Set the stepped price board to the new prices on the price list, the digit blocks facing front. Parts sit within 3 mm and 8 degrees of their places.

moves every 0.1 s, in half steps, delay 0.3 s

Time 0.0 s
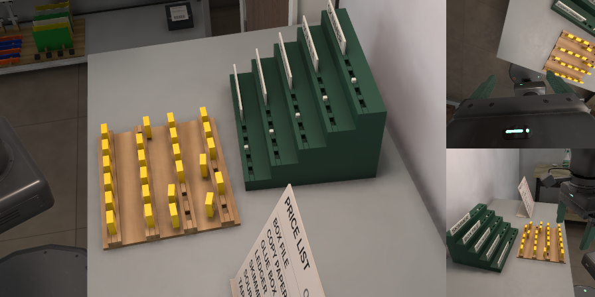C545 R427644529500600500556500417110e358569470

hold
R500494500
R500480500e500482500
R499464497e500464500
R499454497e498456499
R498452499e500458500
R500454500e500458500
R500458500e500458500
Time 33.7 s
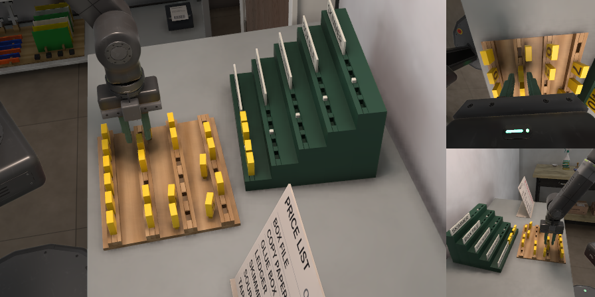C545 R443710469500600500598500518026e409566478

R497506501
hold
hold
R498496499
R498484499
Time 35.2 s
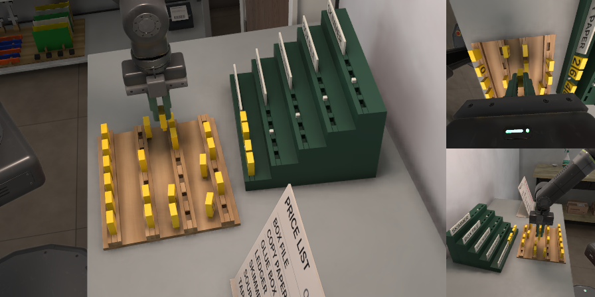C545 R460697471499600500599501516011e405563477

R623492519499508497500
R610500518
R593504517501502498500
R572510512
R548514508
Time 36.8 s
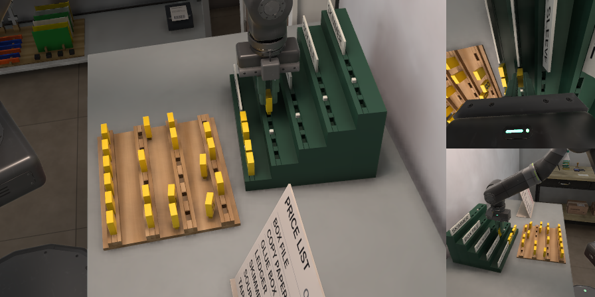C545 R508699479500600500600500508011e433585482

R498512499500500500515
hold
hold
hold
hold
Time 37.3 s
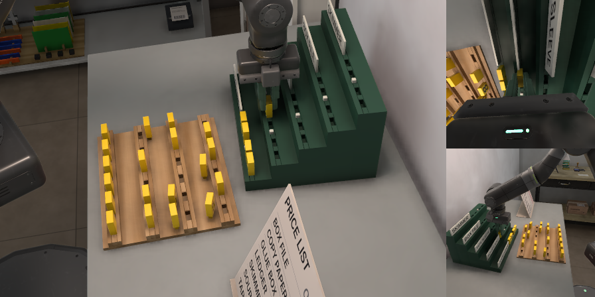C545 R508703479500600500600500508012e435587482

hold
hold
R497484501
R496470501
R493464502
R487468502
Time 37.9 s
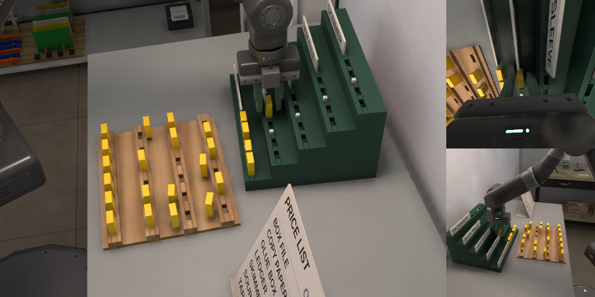C545 R508703479500600500600500508026e435587482

R470474500
R451480502
R432488502500498500500
R416496503500496500500
R404502503500494500500
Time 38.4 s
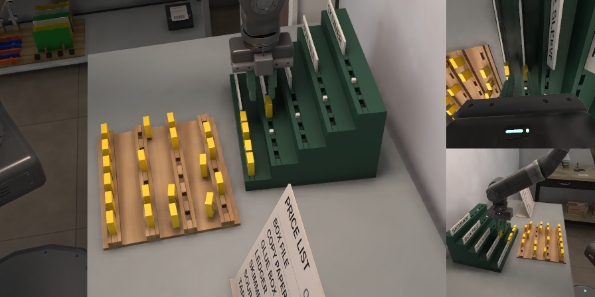C545 R504695479500600500600500508026e430582481

R395508504500494500500
R391514503500494500500
R391516503499494502500
R393518504499494502500
R399522504500494500500
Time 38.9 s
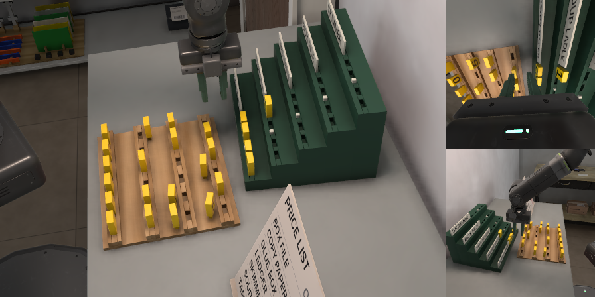C545 R479696480500600500599499512026e417571481

R413522502500494500500
R427522503
R446522503500498500500
R464522500
R481518500
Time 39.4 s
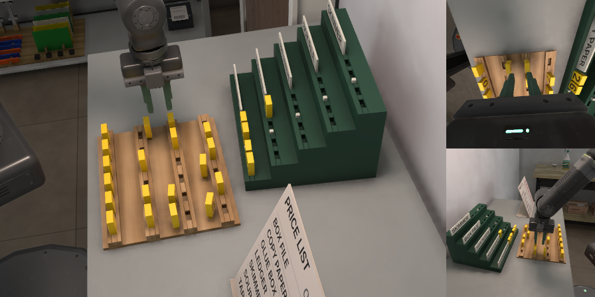C545 R452702481500600500598500518026e405564483

R494514500
R498508499
hold
hold
R500508500
